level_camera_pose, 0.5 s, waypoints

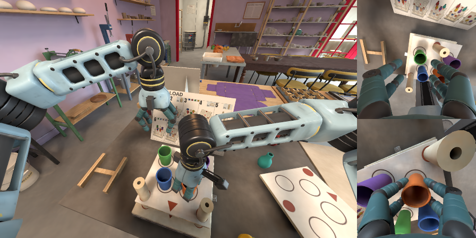R 33 395 160, 0 100 0, -57 0 -82, 27, tips 19 -22 131, 19 21 131, -19 22 131, -19 -22 131. L -66 263 292, 0 100 0, 100 0 -10, 55, tips 18 36 131, 19 -35 131, -19 -35 131, -19 35 131. Base. Camera 552, 0 63 77, 100 0 0
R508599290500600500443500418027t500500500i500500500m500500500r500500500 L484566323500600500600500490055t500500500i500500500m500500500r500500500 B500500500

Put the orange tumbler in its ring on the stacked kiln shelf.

R509599290500600500443500418058t500485500i500516500m500515500r500486500
